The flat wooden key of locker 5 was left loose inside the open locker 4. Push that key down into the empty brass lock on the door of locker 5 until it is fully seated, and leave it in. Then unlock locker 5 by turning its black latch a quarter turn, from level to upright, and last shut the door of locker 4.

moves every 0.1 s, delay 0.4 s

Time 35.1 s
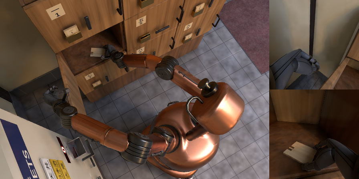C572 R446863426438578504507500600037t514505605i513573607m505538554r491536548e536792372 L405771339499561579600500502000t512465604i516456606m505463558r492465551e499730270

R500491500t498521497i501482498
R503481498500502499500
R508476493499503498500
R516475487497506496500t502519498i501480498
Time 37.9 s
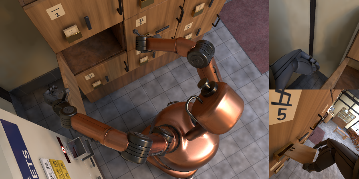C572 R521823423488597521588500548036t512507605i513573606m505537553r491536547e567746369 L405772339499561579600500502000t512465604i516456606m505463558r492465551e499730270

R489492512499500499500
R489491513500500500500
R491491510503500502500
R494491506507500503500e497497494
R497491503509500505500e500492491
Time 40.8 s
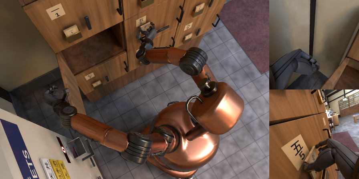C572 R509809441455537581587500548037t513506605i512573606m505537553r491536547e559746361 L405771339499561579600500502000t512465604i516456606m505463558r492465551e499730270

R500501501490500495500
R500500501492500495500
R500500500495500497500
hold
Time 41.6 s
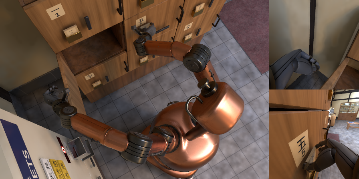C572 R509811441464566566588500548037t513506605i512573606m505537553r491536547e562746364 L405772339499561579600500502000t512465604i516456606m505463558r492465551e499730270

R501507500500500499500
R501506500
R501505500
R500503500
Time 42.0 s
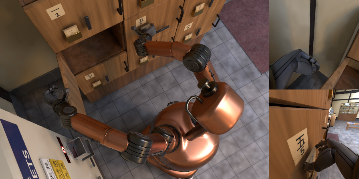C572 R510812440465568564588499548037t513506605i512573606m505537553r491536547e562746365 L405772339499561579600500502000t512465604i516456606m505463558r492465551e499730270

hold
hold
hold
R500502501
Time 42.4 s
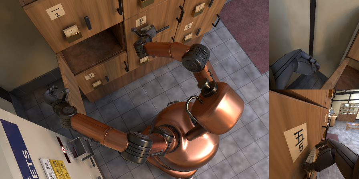C572 R510815440466568564588499548037t513506605i512573606m505537553r491536547e561747365 L405772339499561579600500502000t512465604i516456606m505463558r492465551e499730270

R500504501
R500505501
R500505500 Lt501497499
R501505500
R501504500
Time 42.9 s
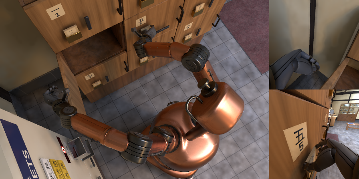C572 R510816440466568564588499548037t513506605i512573606m505537553r491536547e561747365 L405772339499561579600500502000t512465604i516456606m505463558r492465551e499730270

R500503500
hold
hold
hold
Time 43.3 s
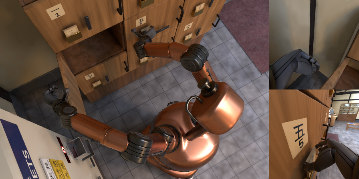C572 R510818440466568564588498548037t513506605i512573606m505537553r491536547e560748366 L405772339499561579600500502000t512465604i516456606m505463558r492465551e499730270

R500506499
R500513499
R500516500
R500515500
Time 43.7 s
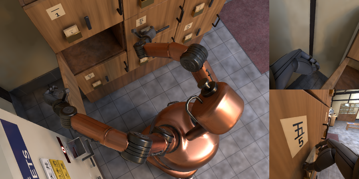C572 R510819441466568564588499548037t513506605i512573606m505537553r491536547e560748366 L405772339499561579600500502000t512465604i516456606m505463558r492465551e499730270

R500514500t500520498
R500512500
R501509500
R501507500
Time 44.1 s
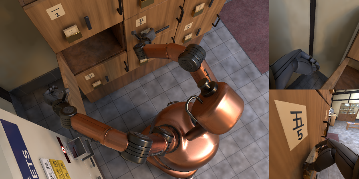C572 R510824440466568564588499548037t513506605i512573606m505537553r491536547e558750367 L405772339499561579600500502000t512465604i516456606m505463558r492465551e499730270

hold
hold
hold
Rt500510500i501490500
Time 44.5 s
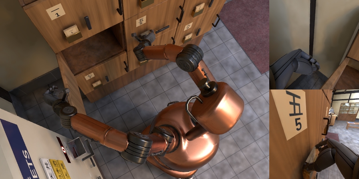C572 R510829440466568564588499548037t512506605i513573606m505537553r491536547e556752368 L405772339499561579600500502000t512465604i516456606m505463558r492465551e499730270

R500499498t499500500i500499500
R505496490t500498500i500502500
R511494483t500496500i500504500e507486488
R518498484503502501500t500490500i500509500m500499502r500499502
R524505492506505502500m500500505r500499504
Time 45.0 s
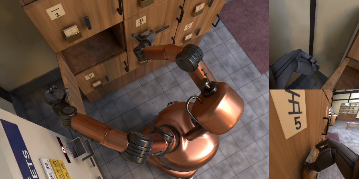C572 R510830440466568564588499548037t513506605i513573606m505537553r491536547e556753368 L405772339499561579600500502000t512465604i516456606m505463558r492465551e499730270

R529514502508508503500m500499506r500499504
R533519509510511504500t500499500m500500505r500499505
R535521512511512504500m500500504r500499504
R535522513512511504500m500500503
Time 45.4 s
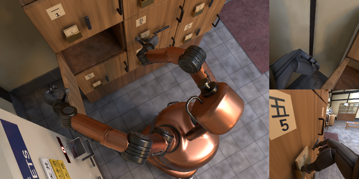C572 R516829435466566567588498547049t513498605i513581606m505537554r491535548e558749364 L405771339499561579600500502000t512465604i516456606m505463558r492465551e499730270

R534522513512511504500r500500502
R532520512511510504500
R527517510509509504500
R522514508507507503500
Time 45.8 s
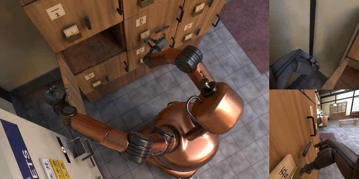C572 R530836439474553581595497532053t513495605i513584606m505537561r491534554e555752366 L405772339499561579600500502000t512465604i516456606m505463558r492465551e499730270

R513508504504504502500
R504502501
hold
hold
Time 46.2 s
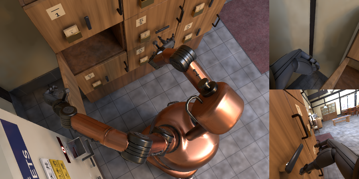C572 R543844444484539591598499518053t513495605i513584606m505536562r491534555e550761371 L405772339499561579600500502000t512465604i516456606m505463558r492465551e499730270

Ri500502499
Rt514509501i501504499m500500505r500500501
Rt539531495i503518492m499509526r500499513
Rt548554481i507531483m498545543r498521540
Rt532569465i508533477m498582525r495565539
Rt499566460i506521483m500582496r494583515
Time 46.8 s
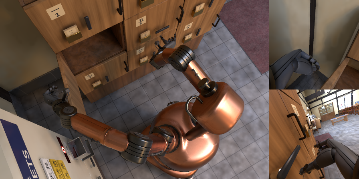C572 R546845445485536592599500516053t513495605i513584606m505536562r491534555e550764372 L405772339499561579600500502000t512465604i516456606m505463558r492465551e499730270

Rt483543473r496564490
Rt486517491i501500499m501510493r499528485
Rt494501502i498490509m500494505r500508493
Rt496488509i493466522m499460517r501485509
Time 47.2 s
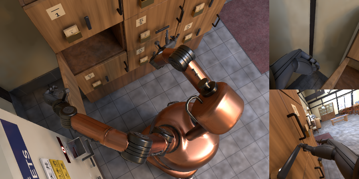C572 R545845445485536592599500516037t564544589i519611592m503577607r489553596e550764372 L405772339499561579600500502000t512465604i516456606m505463558r492465551e499730270

Rt489477511i492439522m500426499r503445512
Rt480467506i495434511m501426471r505421485
Rt474464496i499457502m502454458r505438462
Ri501481498r503471458
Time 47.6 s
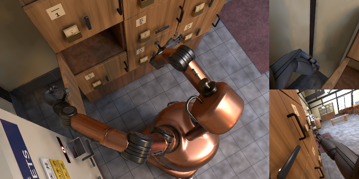C572 R545845445485536592599500516024t551584564i522618584m504623591r486616587e550764372 L405772339499561579600500502000t512465604i516456606m505463558r492465551e499730270

Rt487485494m501497488
Rt494494498i500499500
R499500502i500496499
R495499510t499498499i500497499m500500499 Lt500497498
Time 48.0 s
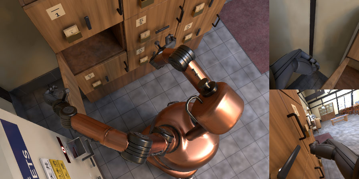C572 R545845445485536592599500516000t531553573i513549607m504539575r491539578e550764372 L405772339499561579600500502000t512465604i516456606m505463558r492465551e499730270

R491499517t499499499
R490497520
R490494519
R495486512
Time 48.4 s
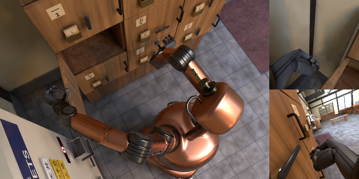C572 R545845446485536592599500516000t519538568i514544606m505537563r492533556e550764373 L405772339499561579600500502000t512465604i516456606m505463558r492465551e499730270

R499480504
R499475500501500500500i500499500
R497475499
R494476498
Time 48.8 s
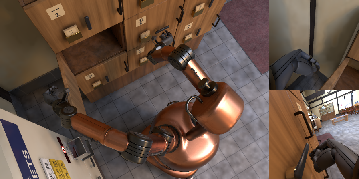C572 R541844453485537592599500516000t518537567i514541605m505537562r492533556e550766375 L405772339499561579600500502000t512465603i516456605m505463558r492465551e499730270

R491478496
R487480493i501497499
R485483492
R484487491i501496499
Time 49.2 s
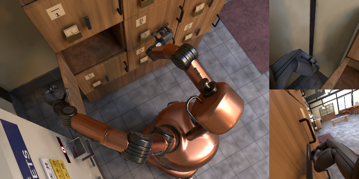C572 R540835454485536592599500516000t518537567i514542605m505537562r492533556e553761373 L405772339499561579600500502000t512465603i516456605m505463558r492465551e499730270

R484491492
R486495492
R488498493i500497499
R493499496
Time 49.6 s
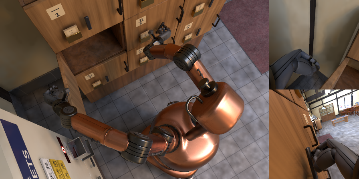C572 R535827452485536592599500516000t518537567i515541605m505537562r492533556e554757370 L405772339499561579600500502000t512465603i516456605m505463558r492465551e499730270

hold
R501500499
R507500498i501490497
R513500489i501491497 L500500500
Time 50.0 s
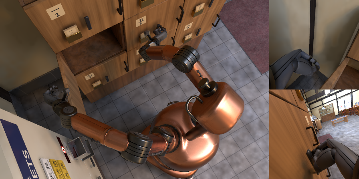C572 R530824449486536592599500515000t518537567i514545606m505537562r492533556e552756368 L405771339499561579600500502000t512465603i516456605m505463558r492465551e499730270

R518500478i501492497
R522500473i501494498
R523500475i500499500 L500499499i500504499
R516500485i500501500
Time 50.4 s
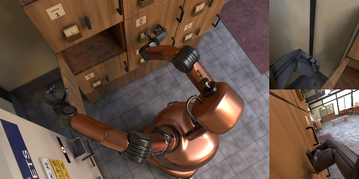C572 R531824449485536592599500516000t518537567i514543605m505537562r492533556e553756368 L405772339499561579600500502000t512465603i516456605m505463558r492465551e499730270

hold
Ri500501501 Lt501496499
Ri500502501
L501502500
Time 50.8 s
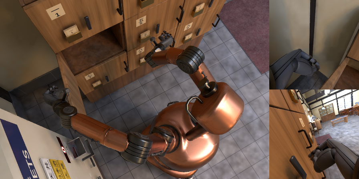C572 R539824439485536592599500516000t517537567i515536603m505537562r492533556e557749364 L405772339499561579600500502000t512465603i516457606m505463558r492465551e499730270

Ri499503501 L500512500
L499522501
L502524503
L506519504
